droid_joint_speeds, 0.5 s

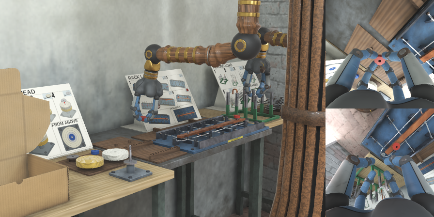R joints -3 -9 -7 107 -2 -88 -5, 502 -156 979, 16 2 -99, 95 27 15, 44, tips 0 -32 179, 31 0 178, 0 31 178, -31 0 178. L joints 10 -6 16 95 1 -78 76, 493 463 920, 17 10 -98, 21 -98 -6, 23, tips 0 22 176, 22 1 176, 1 -21 175, -21 -1 176. Torso joints 717. Base. Camera -1326 1398 1353, 85 -48 -19, -49 -87 0

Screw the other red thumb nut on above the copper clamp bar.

[-0.16, 0.35, -0.18, -0.61, 0.05, -0.02, -0.03, 0.78, 0.000, 0.000, 0.000, 0.000, 0.000, 0.000, 0.000, 0.000, 0.000, 0.000, 0.000, 0.000, -0.01, -0.24, -0.26, 0.21, -0.02, -0.05, 1.01, 0.96, 0.000, 0.000, 0.000, 0.000, -0.002, 0.000, 0.000, 0.000, 0.000, 0.000, 0.002, 0.000, 0.000, 0.000, 0.000, 0.000]
